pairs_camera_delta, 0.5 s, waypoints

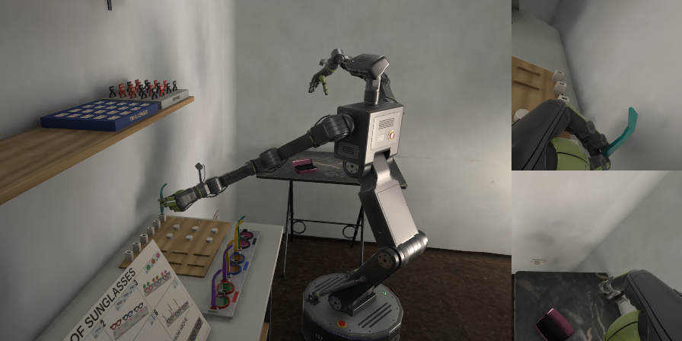R 348 -438 2178, -1 94 34, -65 -27 71, 96, tips 15 -12 123, 21 106 124, 4 106 125, -13 107 122, -28 104 102. L -385 129 1620, -94 23 24, 16 -34 93, 0, tips 15 -39 125, 25 -52 126, 8 -54 125, -10 -43 56, -22 -42 51. Base. Camera 782, 1 -94 -34

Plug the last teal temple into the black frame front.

R: position x=-1 y=+0 z=+0 | L: position x=+56 y=-17 z=-22 rotation rx=-0.7 ry=+0.0 rz=+0.4 thumb thumb_x=+5 thumb_y=-42 thumb_z=-24 index index_x=-7 index_y=+22 index_z=-11 middle middle_x=-3 middle_y=+18 middle_z=-11 ring ring_x=+0 ring_y=+0 ring_z=+0 little little_x=+1 little_y=+1 little_z=+0 | base forward=+0 left=+0 turn_left=+0.0
